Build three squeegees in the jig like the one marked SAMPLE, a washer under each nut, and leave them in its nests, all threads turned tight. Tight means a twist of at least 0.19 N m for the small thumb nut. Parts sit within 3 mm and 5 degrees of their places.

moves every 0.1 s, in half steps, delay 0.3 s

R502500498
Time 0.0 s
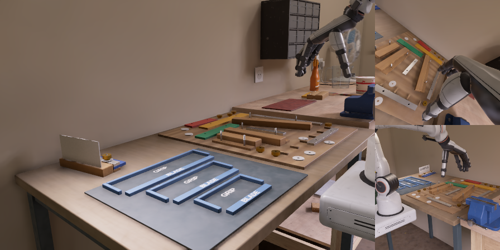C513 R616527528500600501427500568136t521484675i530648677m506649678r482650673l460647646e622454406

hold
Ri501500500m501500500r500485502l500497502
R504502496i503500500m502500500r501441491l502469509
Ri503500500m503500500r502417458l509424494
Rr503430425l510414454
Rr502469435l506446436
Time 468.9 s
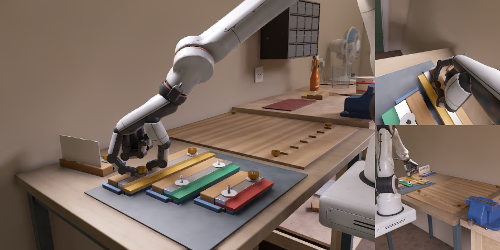C513 R469573425500600499403500522000t509551654i540581656m509563599r486559588l469558579e596457423

Rt507503499i495495497
Rt508503498i494496497
Rt509503498i494496497
Rt510503497i493496496
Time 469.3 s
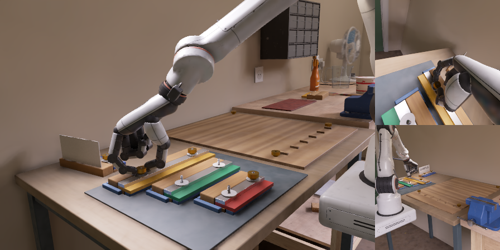C513 R469572425500600499403500523000t512551654i538581656m509563599r486559588l469558579e596457423

Rt510505497i494495496
Rt509506497i494494497
Rt508507497
Rt504499500i498501500
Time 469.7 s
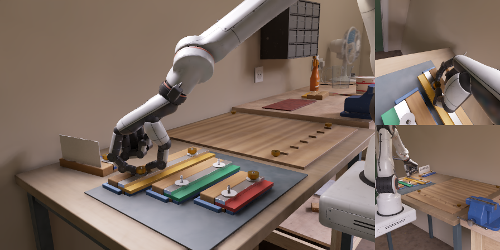C513 R469573425500600499403500523006t519547654i530585656m509563599r486559588l469558579e596457423

Rt502496500i500504500
Rt500496500i500505500
Rt497497500i504503500
Rt490501500i509499500
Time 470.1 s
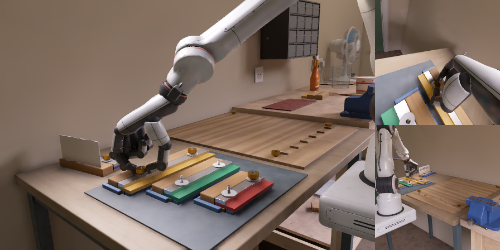C513 R469573426500600499403500523010t524544655i525587656m509564599r486559588l469558579e596457423

Rt486505500i514495500
Rt487507500i512493500
Rt493507499i505493499
Rt501508499i499493498
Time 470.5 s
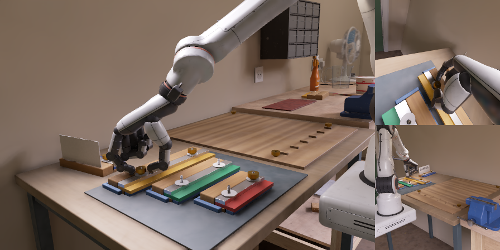C513 R469573425500600499403500522011t515544655i535588657m509564599r486559588l469558579e596457423

Rt506509498i495492497
Rt508506499i495493497
hold
Rt507504498i495494497
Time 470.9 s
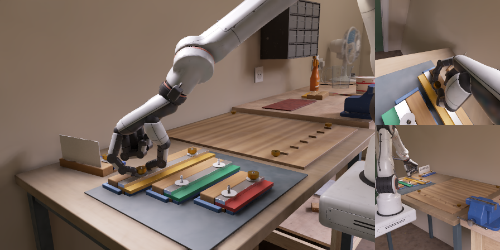C513 R469573425500600499403500523000t510552654i540581656m509564599r486559588l469558579e596457423

Rt507503498i494495497
Rt509503498i493495497
Rt510503497i493495496
Rt511504497i494495496
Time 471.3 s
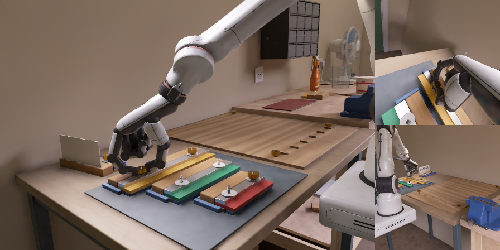C513 R469572425500600499403500523001t512551654i537582656m509563599r486559588l469558579e596457423

Rt510506497i494494496
Rt509506497
Rt505499500i497500500
Rt503497500i499502500
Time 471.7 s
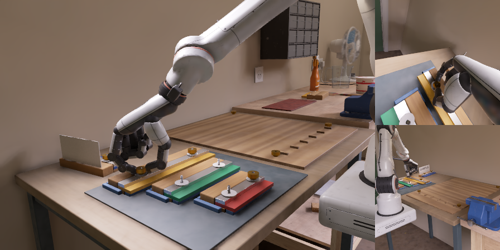C513 R469573426500600499403500523006t520547654i528585656m509563599r486559588l469558579e596457423

Rt501495500i499505500
Rt499497499i502503499
R504502496t492499500i507501500
Rt487503500i513497500
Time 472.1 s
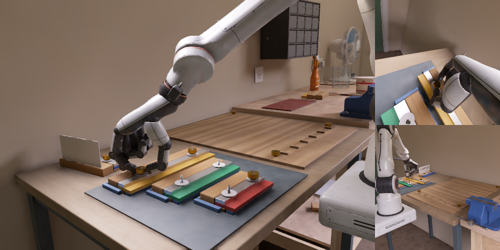C513 R469573425500600499403500523011t525543655i525588656m509563599r486559588l469558579e596457423

Rt486507500i514494500
Rt491507500i508493500
Rt498508499i501493499
Rt504508499i496492498
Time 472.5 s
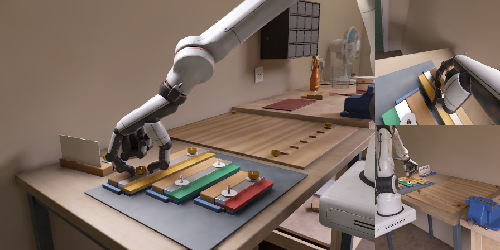C513 R469573425500600499403500522009t512545654i538587656m509564599r486559588l469558579e596457423

Rt506509498i494491497
Rt507505499i495493497
Ri495494497
Rt508503498i495495496
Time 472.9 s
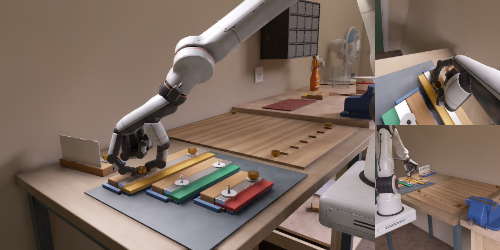C513 R469573425500600500403500523000t510552654i540580656m509563599r486559588l469558579e596457423

Rt509503497i494495496
Rt509503497i493495496
Rt509504497i493495496
Rt509505497i494494496
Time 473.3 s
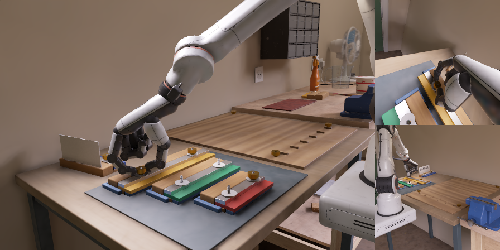C513 R469573425500600499403500523002t514550655i536583657m509563599r486559588l469558579e596457423

Rt508506497i495494497
Rt507507497
Rt503498500i498501500
Rt501495500i499504500
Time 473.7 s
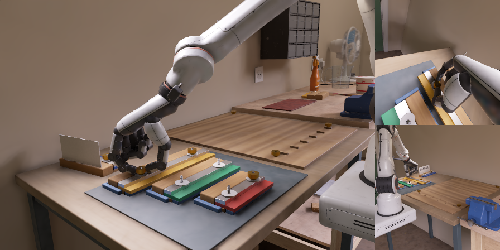C513 R469573425500600499403500523007t522546654i528585656m509563599r486559588l469558579e596457423

Rt500495500i501504500
Rt495498500i505502500
Rt489502500i511499500
Rt485506500i513495500
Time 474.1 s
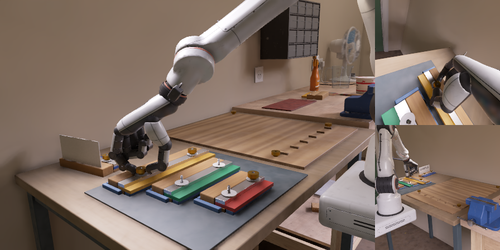C513 R469573425500600499403500523013t525542654i526589656m509563599r486559588l469558579e596457423

Rt487507500i510494500
Rt495507499i504493499
Rt503508499i498492498
Rt507509498i495491497
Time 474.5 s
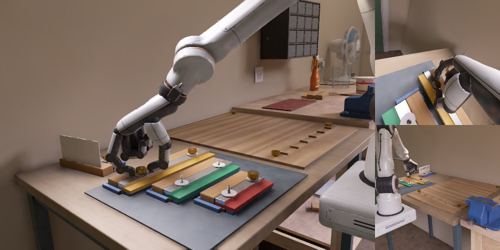C513 R469573425500600499403500522006t509547654i540585657m509564599r486559588l469558579e596457423

Rt507506499i495493497
Rt506504499i495495497
Rt507503498i495495497
Rt508503498i494496497
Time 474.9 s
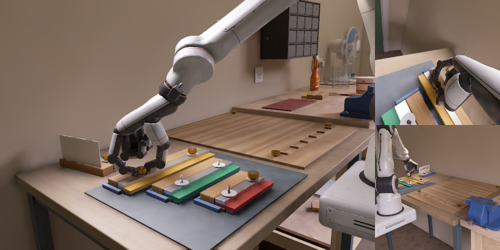C513 R469573425500600499403500523000t511553654i539580656m509564599r486559588l469558579e596457423

Rt509503498i494496497
Rt509503497i493496496
Rt510504497i494495496
Rt509506497i495494496
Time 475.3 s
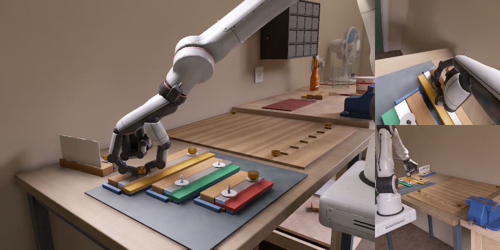C513 R469573425500600499403500523003t515549655i535583657m509563599r486559588l469558579e596457423

Rt508507497i497494497
Rt504499500i497500500
Rt502497500i498503500
Rt501496500i499504500
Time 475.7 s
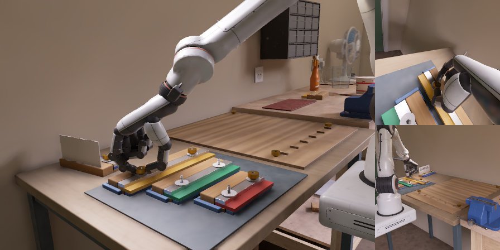C513 R469573425500600499403500523007t522546654i527585656m509563599r486559588l469558579e596457423

Rt498497499i503503499
Rt492500500i509500500
Rt486504500i513496500
Rt486507500i513494500
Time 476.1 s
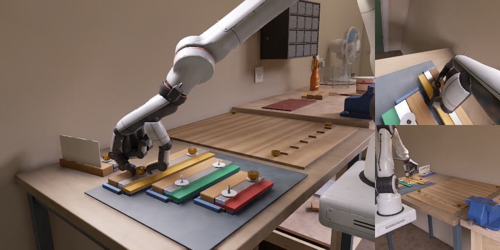C513 R469573425500600499403500522013t524542654i526589656m509564599r486559588l469558579e596457423

Rt492507500i507494500
Rt500507499i500493498
Rt505508499i495492498
Rt506508498i494492497
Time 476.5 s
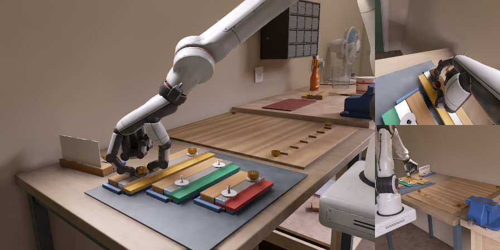C513 R469573425500600499403500522004t508548654i541584656m509564599r486559588l469558579e596457423

Rt506505499i495494498
Rt507504498
Rt507503498i495495497
Rt509503498i494496497
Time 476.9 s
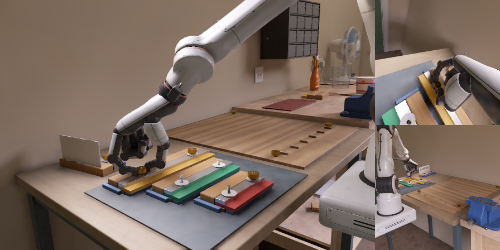C513 R469573425500600500403500523000t511552654i538580656m509564599r486559588l469558579e596457423

Rt509503497i493496496
Rt511504497i494495496
Rt510506497i495494496
Rt509507497i496494497
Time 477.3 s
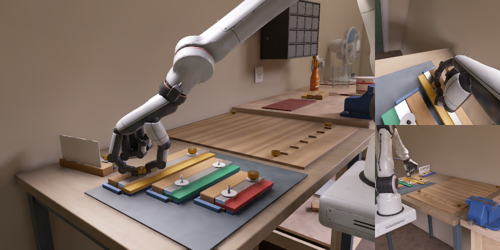C513 R469573425500600499403500523004t515548655i533584657m509564599r486559588l469558579e596457423

Rt507507497
Rt503498500i498502500
Rt501495500i499505500
Rt500496500i501504500
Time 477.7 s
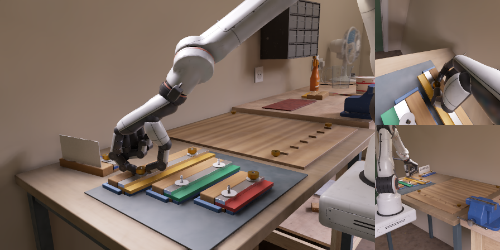C513 R469573426500600499403500523007t523546654i526585656m509563599r486559588l469558579e596457423

Rt494498500i506502500
Rt488502500i511497500
Rt485506500i513494500
Rt489507499i509493499
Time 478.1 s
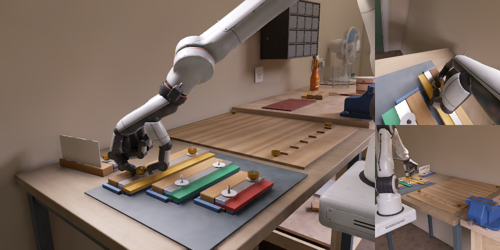C513 R469573425500600499403500522014t523542654i528590656m509564599r486559588l469558579e596457423

Rt497508499i503494499
Rt504508499i498492498
Rt507509498i495491497
Rt507505499i495493497
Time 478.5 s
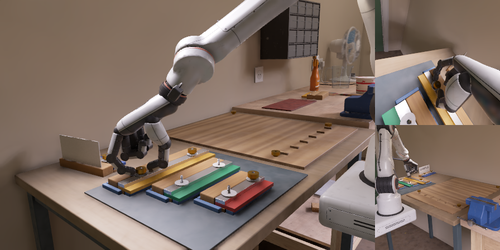C513 R469573425500600499403500522003t508549654i541582656m509564599r486559588l469558579e596457423

Ri495494497
Rt507504498i494495497
Rt508503498i493495497
Rt510503498i493495497
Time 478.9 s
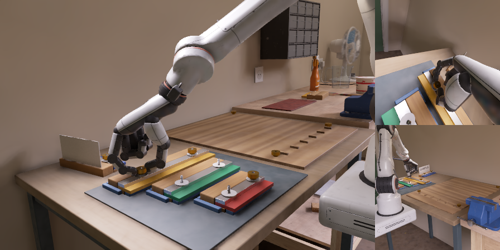C513 R469573425500600499403500523000t511551654i539581656m509564599r486559588l469558579e596457423

Rt511504497i494495496
Rt510505497i494494496
Rt509506497i495494496
Rt508507497
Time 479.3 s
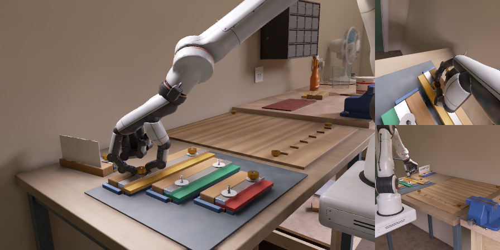C513 R469573425500600499403500523005t517548655i532584657m509564599r486559588l469558579e596457423

Rt503499499i498500499
Rt501496500i499503500
Rt500495500i500504500
Rt497497500i504503500
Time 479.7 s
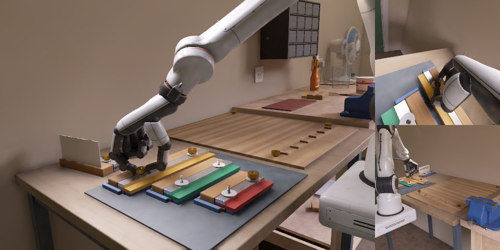C513 R469573426500600499403500523008t524546654i526586656m509564599r486559588l469558579e596457423

Rt491500500i510499500
Rt486505500i513495500
R504502498t486507500i511493500
Rt493507499i505494499
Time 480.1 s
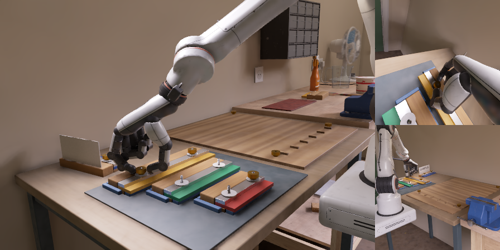C513 R469573425500600499403500522014t520542654i530589656m509564599r486559588l469558579e596457423

Rt501508499i499493498
Rt506509498i495492497
Rt508506499i495492498
Ri495494498
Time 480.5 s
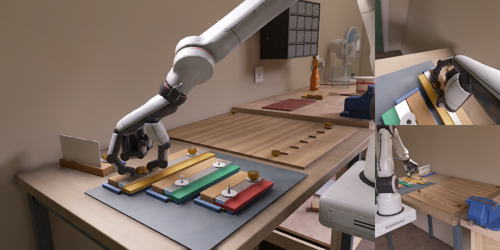C513 R469573425500600499403500522001t508550654i540582656m509563599r486559588l469558579e596457423

hold
Rt507503498i495495496
Rt508503497i494495496
Rt510503497i493496496
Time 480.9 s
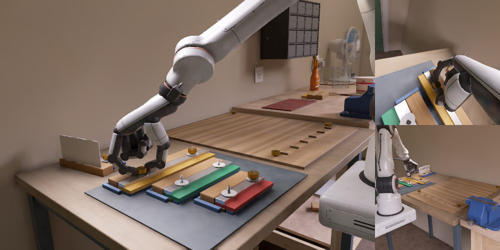C513 R469573425500600499403500523000t512551655i538581657m509563599r486559588l469558579e596457423

Rt510504497i493495496
Rt509505498i494494497
Rt508506497
Rt504499500i497500500
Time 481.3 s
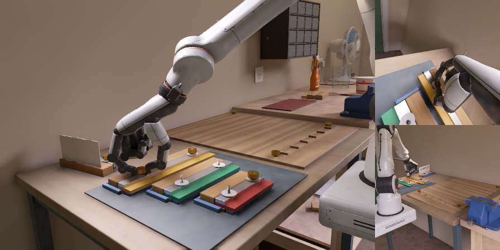C513 R469573425500600499403500523006t519547654i530584656m509563599r486559588l469558579e596457423

Rt502498500i499503500
Rt501496500i499505500
Rt499497499i502503499
Rt493499499i507501499
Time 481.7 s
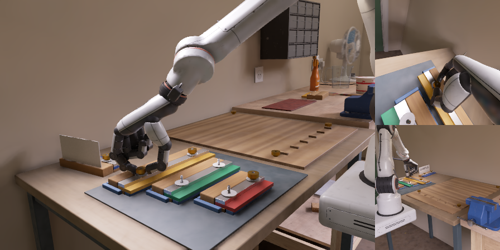C513 R469573425500600499403500523009t524544655i525586657m509564599r486559588l469558579e596457423

Rt487503500i513497500
Rt485506500i513494500
Rt490507500i508493500
Rt498507500i501493499
